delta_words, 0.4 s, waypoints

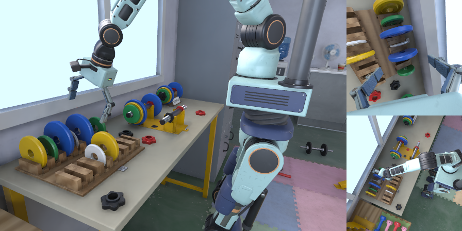R -290 234 722, -37 91 17, -84 -41 36, 138. Base. Camera 377, 2 31 95, 100 -5 0

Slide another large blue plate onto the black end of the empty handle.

R left 8 down 19 near 10 tipleft 1 B500500500
